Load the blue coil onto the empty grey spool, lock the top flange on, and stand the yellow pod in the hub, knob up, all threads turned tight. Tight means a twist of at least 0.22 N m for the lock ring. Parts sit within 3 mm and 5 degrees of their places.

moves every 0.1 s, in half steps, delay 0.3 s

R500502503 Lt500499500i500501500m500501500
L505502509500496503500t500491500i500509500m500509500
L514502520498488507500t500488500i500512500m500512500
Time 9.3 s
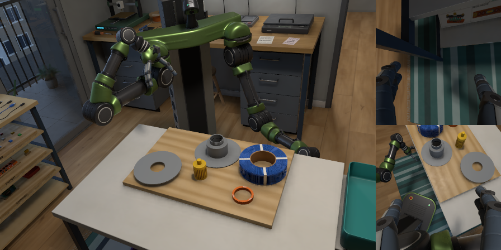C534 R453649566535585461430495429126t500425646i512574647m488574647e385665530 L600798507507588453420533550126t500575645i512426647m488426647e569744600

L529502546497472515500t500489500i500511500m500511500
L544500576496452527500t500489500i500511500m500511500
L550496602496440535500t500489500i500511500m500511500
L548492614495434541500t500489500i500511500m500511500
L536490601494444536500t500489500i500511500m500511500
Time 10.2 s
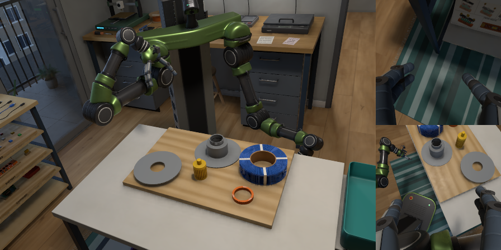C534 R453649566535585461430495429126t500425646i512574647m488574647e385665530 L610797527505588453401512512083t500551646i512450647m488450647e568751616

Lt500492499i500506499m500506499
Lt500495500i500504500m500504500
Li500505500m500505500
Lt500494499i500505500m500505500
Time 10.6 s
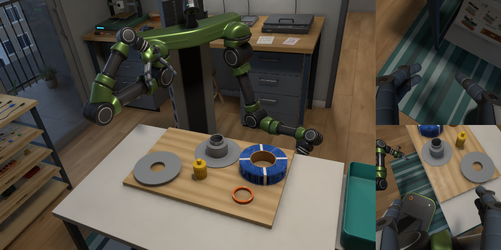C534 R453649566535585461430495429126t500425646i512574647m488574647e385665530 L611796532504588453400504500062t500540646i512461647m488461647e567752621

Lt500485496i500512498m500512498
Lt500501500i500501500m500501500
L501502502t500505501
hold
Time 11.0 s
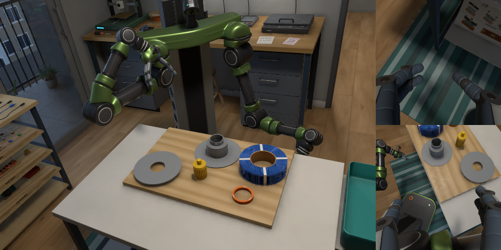C534 R453649566535585461430495429126t500425646i512574647m488574647e385665530 L611796532504588453400505500048t500532645i512467647m488467647e567752621

hold
hold
hold
R500500503
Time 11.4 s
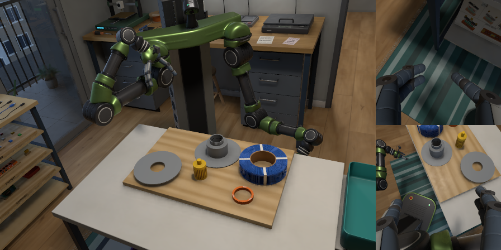C534 R453649566535585461430495429126t500425646i512574647m488574647e385665530 L611796532504588453400505500049t500534645i512468647m488468647e567752621

R500496503 L498498501
R500488503e505478496 L498490501e500488500
R501480502e505470496 L500480503e500476500
R501470504e505460496 L501468502e502464499
R501462504e505450496 L501460502e502456499
R500450503e503440497 L500450500e502450499
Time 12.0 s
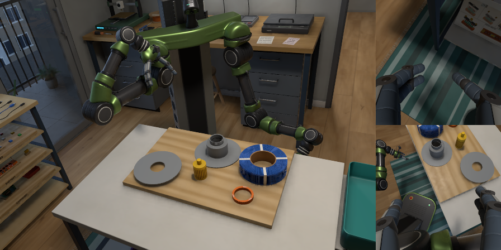C534 R453647566535585461430495429126t500425646i512574647m488574647e385663530 L611794532504588453400505500049t500534645i512468647m488468647e567751621

R500442503e505432496 L500442500e502446499
R500436503e505428496 L500436500e502444499
R500438503e505428496 L501438502e502444499
R500442503e505434496 L501444502e502444499
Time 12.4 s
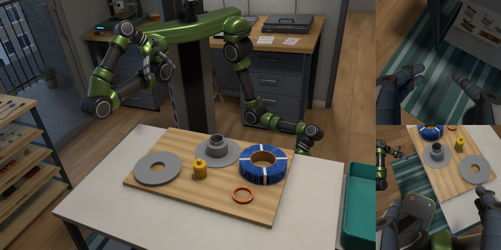C534 R453640566535585461430495429126t500425646i512574647m488574647e385655530 L611786532504588453400505500049t500534645i512468647m488468647e567743621

R500448503e505438496 L501448502e502444499
R500448503e505438496 L501448502e502444499
R500448503e505438496 L500446500e502444499
R500446503e505436496 L498446501e502444499
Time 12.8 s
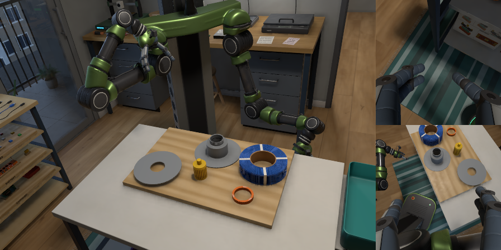C534 R453629566535585461430495429126t500425646i512574647m488574647e385645530 L611776532504588453400505500049t500534645i512468647m488468647e567734621

R500448503e505438496 L498448501e500444500
R500446503e505436496 L500446503e502444499
R500448503e505438496 L501448502e502444499
R501446504e505436496 L501446502e502444499
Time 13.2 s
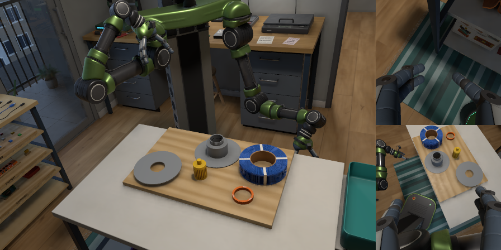C534 R453620566534585461430495429126t500425646i512574647m488574647e385636530 L611767532504588453400505500049t500534645i512468647m488468647e567725621

R501448504e505438496 L501448502e502444499
R501446504e505436496 L501446502e502444499
R500448503e505438496 L501448502e502444499
R500446503e505436496 L500446500e502444499
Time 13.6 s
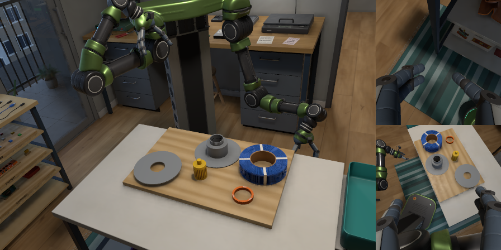C534 R453611566535585461430495429126t500425646i512574647m488574647e385626530 L611757532504588453400505500049t500534645i512468647m488468647e567715621

R500448503e505438496 L500448500e502444499
R500446503e505438496 L498446501e502444499
R500446503e505436496 L500446503e502444499
R500446503e505436496 L500446503e502444499
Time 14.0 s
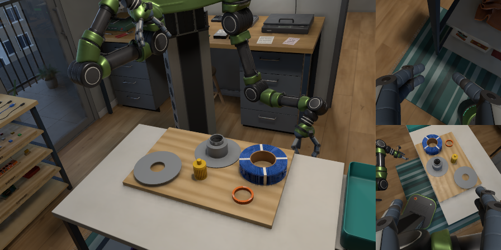C534 R453602566534585461430495429126t500425646i512574647m488574647e385617530 L611748532504588453400505500049t500534645i512468647m488468647e567706621

R500446503e505438496 L501446502e502444499
R500448503e505438496 L501448502e502444499
R500446503e505438496 L501446502e502444499
R501448504e505438496 L501446502e502444499
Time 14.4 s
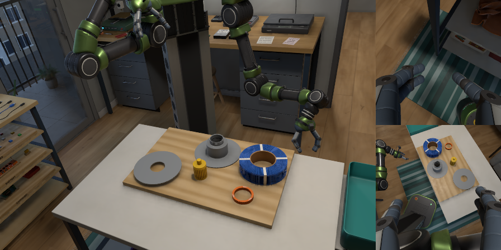C534 R453594566534585461430495429126t500425646i512574647m488574647e385610530 L611740532504588453400505500049t500534645i512468647m488468647e567699621

R501446504e505436496 L501446502e502444499
R501446504e505436496 L501446502e502444499
R500448503e505438496 L500448500e502444499
R500450503e505440496 L498450501e502444499
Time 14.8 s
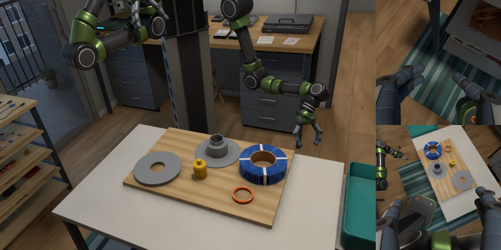C534 R453583566535585461430495429126t500425646i512574647m488574647e385599530 L611730532504588453400505500049t500534645i512468647m488468647e567688621

R500454503e505446496 L498454501e500444500
R500462503e505452496 L500462503e500448500
R500470503e505462496 L501472502e502460499
R500482503 L501482502e502474499
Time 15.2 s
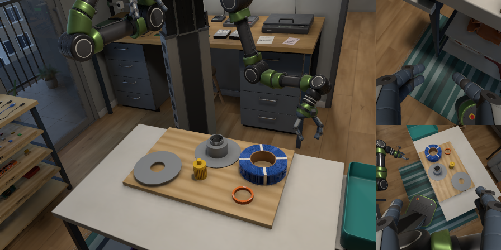C534 R453575566535585461430495429126t500425646i512574647m488574647e385590530 L611721532504588453400505500049t500534645i512468647m488468647e567679621

hold
hold
hold
R507494489503496495500t500501500i500499500m500499500 L502498512498496504500
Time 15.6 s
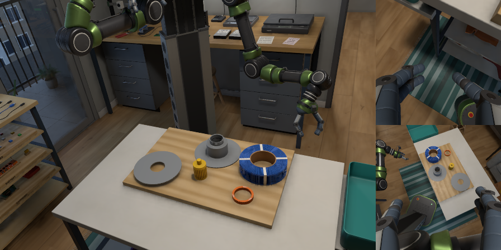C534 R453571566535585461430495429126t500425646i512574647m488574647e385586530 L611717532504588453400505500049t500534645i512468647m488468647e567673621

R517490470509490489500t500510500i500490500m500490500 L503494521497490508500
R535488436520478477500t500512500i500488500m500488500 L504488541497480515500
R557496407532468470500t500511499i500489499m500489499 L506484553497472521500
R577512390544462465500t500510499i500490499m500490499 L506480563495468525500
R592532390548460464500t500511500i500489500m500489500 L504478563495470525500
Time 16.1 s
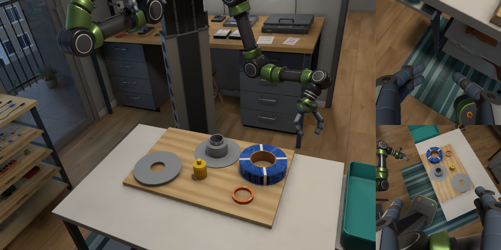C534 R454570563539585464432500426120t500431646i512567647m488567647e394593524 L611716534503588453400502497049t500534645i512468647m488468647e566674623

R601552400549462468500t500512500i500488500m500488500 L500476558494472524500
R606568415548464470500t500512500i500488500m500488500 L496474554494476521500
R609580428545468472500t500512500i500488500m500488500 L495476549496478520500
R610590438542472475500t500512500i500488500m500488500 L494478545494480518500
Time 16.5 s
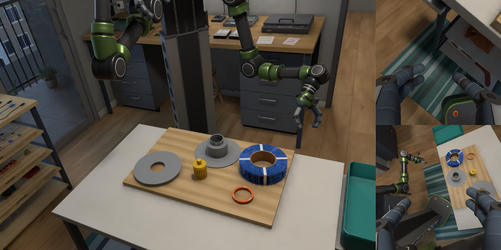C534 R465570548557581491450527418096t500443645i512555646m488555646e418614518 L612714543500587451402490482049t500534645i512468647m488468647e563675628

R611598448539478478500t500512500i500488500m500488500 L493478541496482517500
R610606456537482482500t500506500i500495500m500495500 L493480538496482517500
R609610467534486484500i500498500m500498500 L491480536496484517500
R605614476532488486500t500506499i500496499m500496499 L490480535495486515500
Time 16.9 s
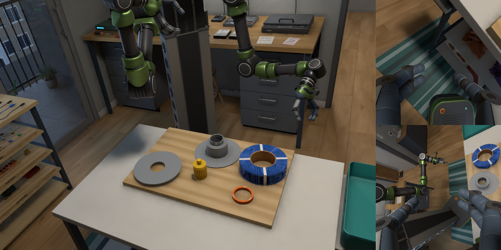C534 R483582535568569525473556422067t500458646i512541647m488541647e441639527 L611709551497586448407478469049t500534645i512468647m488468647e559677634

R603616485529492488500t500514497i500489498m500489498 L489478533496486514500
R600618491528494492500t500504500i500497500m500497500 L488480532496488514500
R598620498523496496500t500496501i500502501m500502501 L488480529496488514500
R595624503521498497500i500504501m500504501 L488482529496488514500
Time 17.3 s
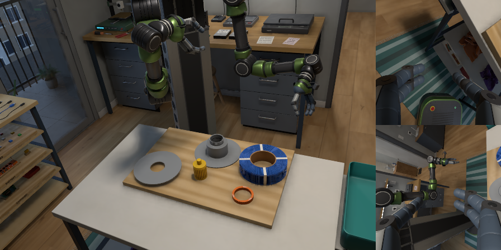C534 R502599529571554546487573433053t500465645i512535646m488535646e453654541 L610705557494584446413469461049t500534645i512468647m488468647e555677637

R592626509518500500500 L488482529496488514500
R590626513515502503500 L489482528495490512500
R587626515511502504500 L487480527495490512500
R585628519508502506500 L485482526495490512500
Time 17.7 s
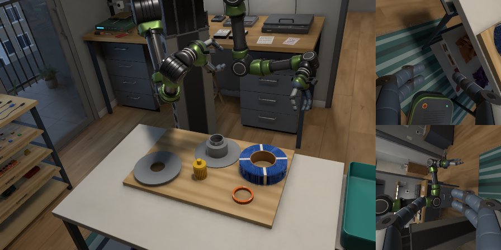C534 R521621528571543556492584446049t500467645i512532646m488532646e459664557 L608702562491582443420460455049t500534645i512468647m488468647e550678640

R582630522505502509500 L485480526496490514500
R580630523499502511500 L484482527496490514500
R579628525496502514500 L484480527496490514500
R579628525492500515500 L481480527496490514500
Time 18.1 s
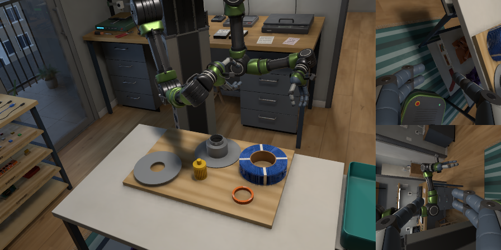C534 R534640531570540559490587452050t500466645i512533646m488533646e461667563 L606698566489580440425454452049t500534645i512468647m488468647e547678642

R580626523486498517500 L481478527495490515500
R585624519477496519500 L479476528495490515500
R591618511469492522500 L478476529494490518500
R595608503461490522500 L475474529494490518500
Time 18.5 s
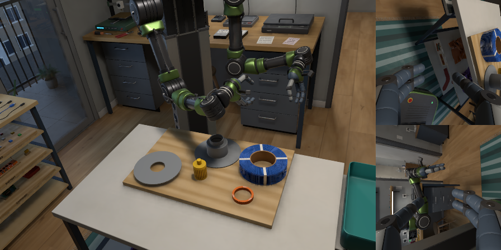C534 R549664535567546558483586451050t500466645i512533646m488533646e466668567 L603695571486577438433446449049t500534645i512468647m488468647e542678644

R583580495462490520500 L477478525496492517500
R563550491468492514500 L482484518496494511500
R536522493481494508500 L489492512498496507500
hold
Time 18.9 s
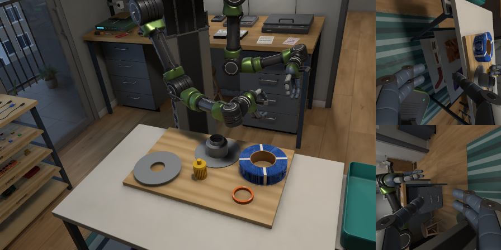C534 R565684536557563552476574437050t500466645i512533646m488533646e476662563 L599690575482573434442438447049t500534645i512468647m488468647e537677645

R502502499
hold
hold
hold
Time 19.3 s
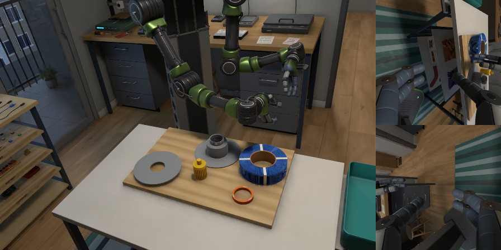C534 R571688535552571547475565428050t500466645i512533646m488533646e480659561 L598688577481572433446435446049t500534645i512468647m488468647e536677645

hold
R497502503
L496500501
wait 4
B501501498
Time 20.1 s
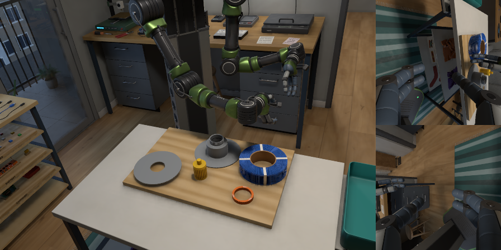C534 R571689535552572546475565428050t500466645i512533646m488533646e480660562 L598688577481572433446435446049t500534645i512468647m488468647e536677645

B502505490
B505512479
B507519468
R503502500498500501500 B510524458
B513529448
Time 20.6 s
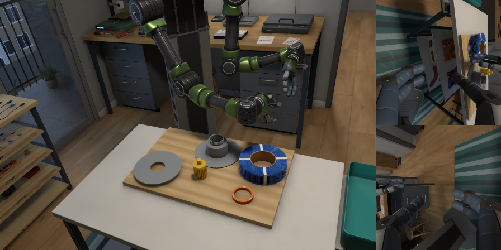C534 R570688534553571546474565428050t500466645i512533646m488533646e480660562 L597688576480572433445435447049t500534645i512468647m488468647e536677644

B516534439
B518538432
B519541426
B521543421
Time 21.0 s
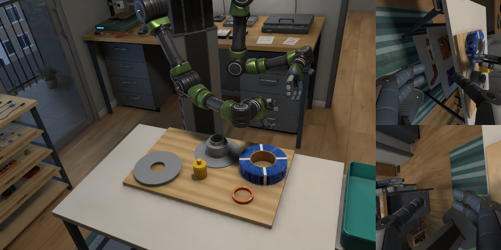C534 R567688523558572538464564432050t500466645i512533646m488533646e482660563 L600688561471572437439435455049t500534645i512468647m488468647e550677635

B522545417
B523546416
B522546416
B522545418
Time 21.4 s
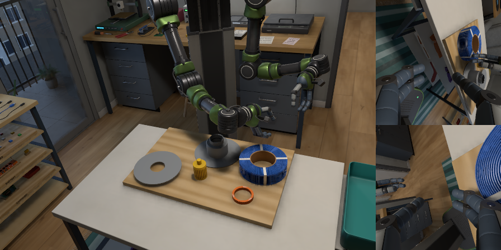C534 R560688509564572526452564440050t500466645i512533646m488533646e483660563 L599688540460572443431435467049t500534645i512468647m488468647e563677624

B520543421
B519541426
B517537433
B515533440
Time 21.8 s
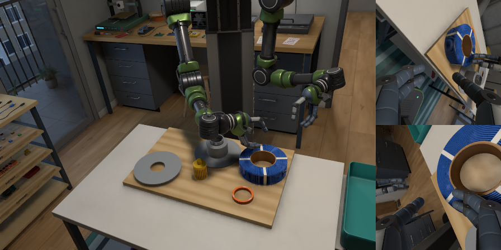C534 R547689492569572510439564453050t500466645i512533646m488533646e485660564 L592688513447572454425435484049t500534645i512468647m488468647e577677604

B513528448
B510524458
B508518469
B505511480
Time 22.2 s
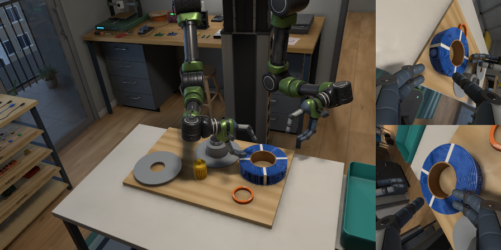C534 R534689482569572497431564466050t500466645i512533646m488533646e487660564 L582688493439572466424435499049t500534645i512468647m488468647e585677585

B502505490
hold
hold
hold
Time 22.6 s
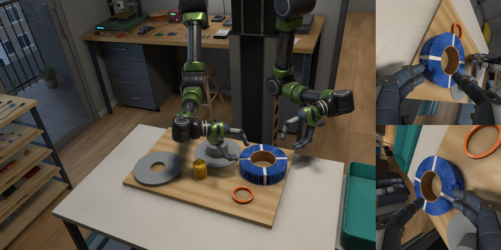C534 R526689477569572490428564473050t500466645i512533646m488533646e488660564 L575688483436572472424435507049t500534645i512468647m488468647e588677575

hold
hold
hold
hold
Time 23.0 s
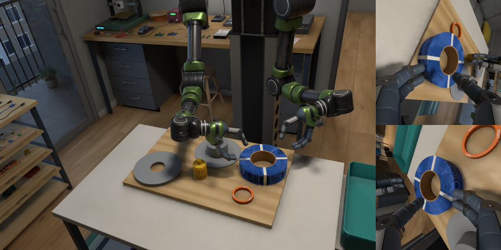C534 R526688478569572490428564473050t500466645i512533646m488533646e488660564 L575688484436572472424435507049t500534645i512468647m488468647e588677575

hold
R497508503 L497508500
R496518498 L495518497500502500500
R496534495500502500500 L488534495
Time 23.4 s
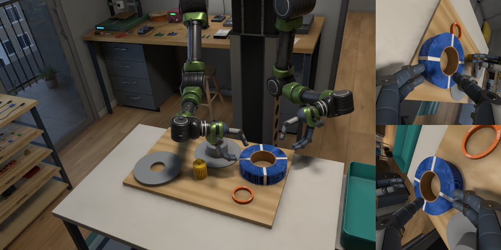C534 R526688477569572490428564473050t500466645i512533646m488533646e488660564 L575688484436572472424435507049t500534645i512468647m488468647e588677575

R499546496 L484546493
R504554499 L479554494500502500500
R508552501 L480554496
R513542502 L480544498
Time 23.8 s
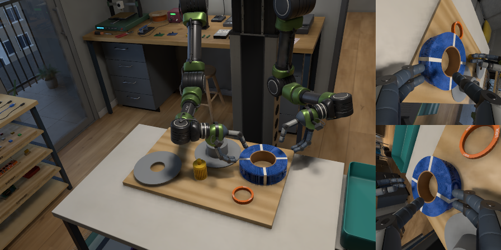C534 R526693477569572489428565474050t500466645i512533646m488533646e488659563 L574693483436572473424435508049t500534645i512468647m488468647e588677575

R515530503 L482532500
R520518504 L479518500
R524510506 L476510500
R526504506 L472504498
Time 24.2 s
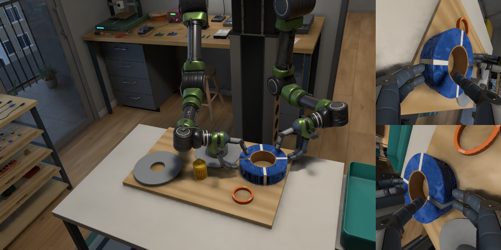C534 R527700476569572489428565474050t500466645i512533646m488533646e488659563 L571700482436572473424435508049t500534645i512468647m488468647e588677575

R525502505 L473502499
R522502505 L479500500
R520504504 L480504501
R517506504500500497500i500495500m500494500 L484506500i500506500m500505500
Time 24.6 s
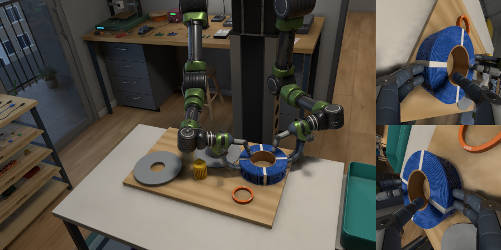C534 R531701477568572489428564474053t500466645i512535646m488536646e490659563 L567701481436572473424436508052t500534645i512464646m488465647e588677577

Ri500493500m500492500 L487506500500502503500i500508500m500507500
Ri500491500m500490500 Li500510500m500509500
Ri500490500m500489500 Li500511500m500510500
Ri500489500m500488500 Li500512500m500511500
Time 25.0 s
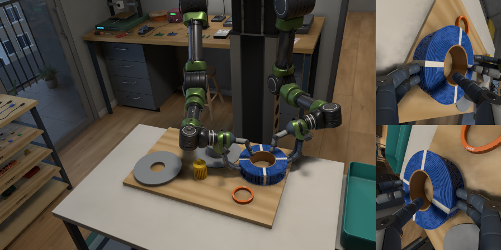C534 R532701477567573488427563474057t500466645i512539646m488540646e491660564 L566701481438573472423437508056t500534645i512461646m488461646e589677577

Ri500488500m500487500 L488506502i500514500m500512500
Ri500487500m500486500 Li500515500m500513500
R515504505i500486500m500485500 L488504502i500516499m500514499
R515498505i500485500m500484500 L488498502i500517499m500515499
R516486507i500485499m500483499 L487486503i500517499m500516499
R513470510i500484499m500482499 L484468503500504506500i500519498m500517498
R506450516500500494500i500482498m500480498 L478450508500506506500i500520498m500519498
